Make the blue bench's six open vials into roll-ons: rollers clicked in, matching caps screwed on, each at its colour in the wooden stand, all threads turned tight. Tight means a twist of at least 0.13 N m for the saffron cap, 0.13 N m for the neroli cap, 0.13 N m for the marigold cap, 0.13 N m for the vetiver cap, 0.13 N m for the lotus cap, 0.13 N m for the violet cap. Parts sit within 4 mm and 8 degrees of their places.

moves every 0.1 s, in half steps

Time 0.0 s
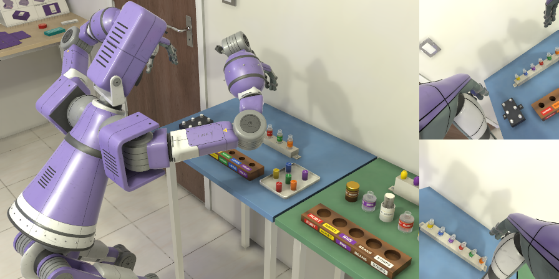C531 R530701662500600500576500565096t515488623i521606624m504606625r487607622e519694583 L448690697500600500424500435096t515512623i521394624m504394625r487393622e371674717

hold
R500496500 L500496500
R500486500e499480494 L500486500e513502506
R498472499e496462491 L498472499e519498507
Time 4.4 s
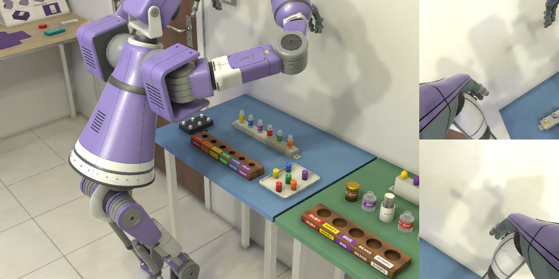C531 R570661689500600500577500563096t515488623i521606624m504606625r487607622e549645605 L489650726500600500423500437096t515512623i521394624m504394625r487393622e421647745

hold
hold
hold
hold
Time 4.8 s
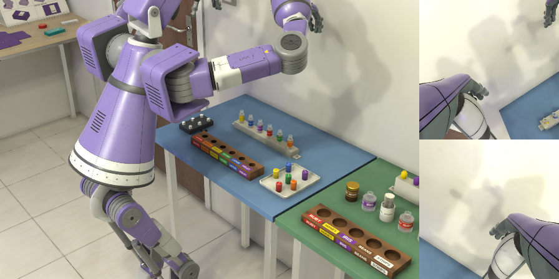C531 R569661689500600500577500563096t515488623i521606624m504606625r487607622e549645605 L489650726500600500423500437096t515512623i521394624m504394625r487393622e421647745

hold
R497502501502498501500
R492504505504496505500
R486506508505494510500e501500498
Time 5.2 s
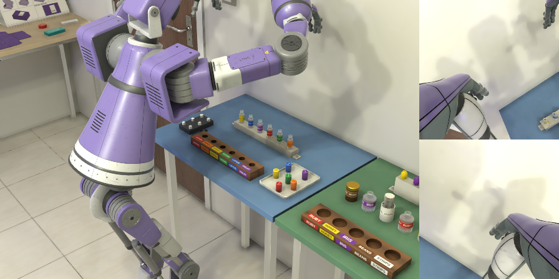C531 R568661689498600502576500565096t515488623i521606624m504606625r487607622e549646605 L489650726500600500423500437096t515512623i521394624m504394625r487393622e421647745

R479508511506492513500e501498491
R474508512510492515500e501498487
R466508517514490520500e502500489
R460508520517488526500e502502485
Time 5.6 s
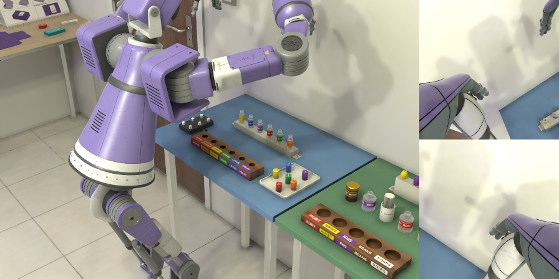C531 R562663693485599509571505570096t515488623i521606624m504606625r487607622e549646603 L489650725500600500423500437096t515512623i521394624m504394625r487393622e421647745

R452508522521488531500e503504483
R444500522523488535500e502502480
R438492525525490541500e501502482
R433484525527492549500e501502482
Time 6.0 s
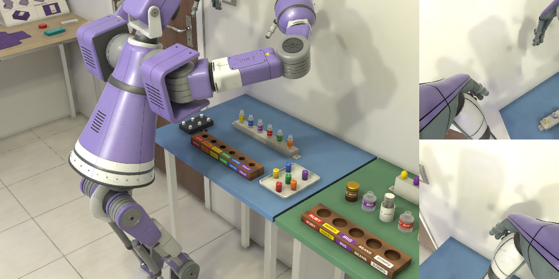C531 R549662698458588522563510577096t515488623i521606624m504606625r487607622e550646599 L489650725500600500423500437096t515512623i521394624m504394625r487393622e421647745

R431476526530496555500e502504478
R434464523531500561500e502504478
R438452521531504568500e501504475
R450440517531508573500e501504475
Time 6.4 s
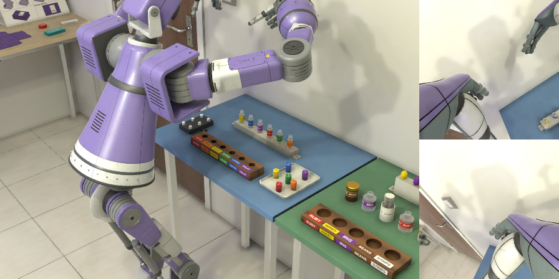C531 R534653704426555539557520580096t515488623i521606624m504606625r487607622e550647595 L489650726500600500423500437096t515512623i521394624m504394625r487393622e421647745

R466434514529512579500e501504475
R486428512527518582500e500506472
R508422510524522587500e499504474
R534424506523528593500e499506471
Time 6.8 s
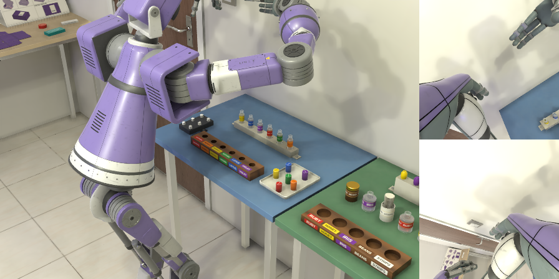C531 R532635707417497555550538578096t515488623i521606624m504606625r487607622e550647589 L489650726500600500423500437096t515512623i521394624m504394625r487393622e421647745

R558436505518534597500e499508474
R580452504514538604500e498504476
R594472508509540613500e499502483
R603496508503542623500
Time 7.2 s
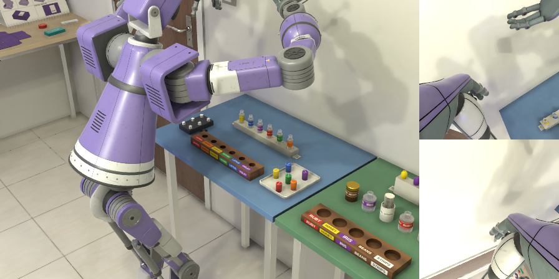C531 R551624709461441571530564570096t515488623i521606624m504606625r487607622e550648585 L489650725500600500423500437096t515512623i521394624m504394625r487393622e421647745

R603534511495542635500
R594566508493542636500
R584604500489546638500
R568634485483550632500
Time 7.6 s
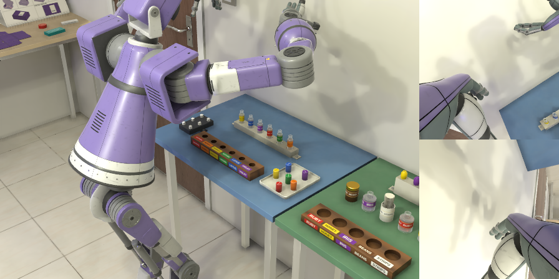C531 R573641709544448573480574564096t515488623i521606624m504606625r487607622e550648585 L489650726500600500423500437096t515512623i521394624m504394625r487393622e421647745

R549658466479554627500
R532672440474558620500
R520678414470558611500e501524482
R511664392470554596500e500534465
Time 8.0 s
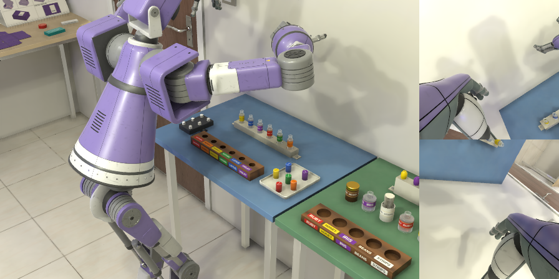C531 R581678695586517549451556567096t515488623i521606624m504606625r487607622e550649584 L489650726500600500423500437096t515512623i521394624m504394625r487393622e421647745

R505660372469548589500e495544446
R496642360472540581500e489548430
R486618361478530571500e481544423
R476602366480526567500e477540423
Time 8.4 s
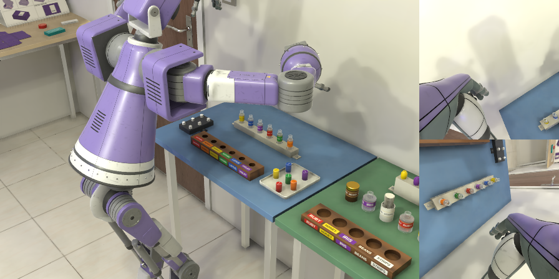C531 R578708665570569518443539572096t515488623i521606624m504606625r487607622e548659571 L489650726500600500423500437096t515512623i521394624m504394625r487393622e420647745

R467582373483522562500e473532425
R460564385486518557500e470524430
R456546396489516552500e468516436
R455532405492514549500e466512440
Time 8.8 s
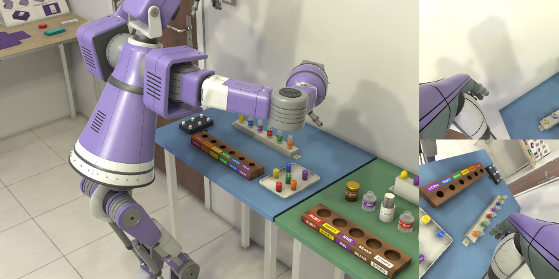C531 R568722641538592504440522577096t515488623i521606624m504606625r487607622e542664556 L489650725500600500423500437096t515512623i521394624m504394625r487393622e421647745

R456520417495512544500
R461510430496510537500
R464504440499510532500
R469500451500508528500
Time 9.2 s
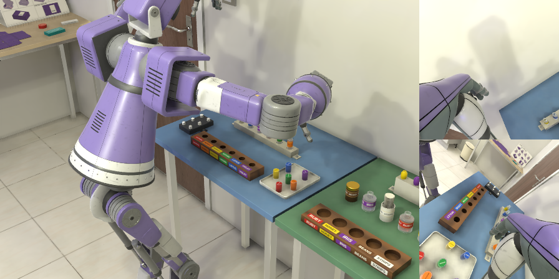C531 R558724627513599500442508581096t515488623i521606624m504606625r487607622e536664546 L489650726500600500423500437096t515512623i521394624m504394625r487393622e421647745

R474496458500506523500
R479494469500504519500
R484496476501504514500
R490498485
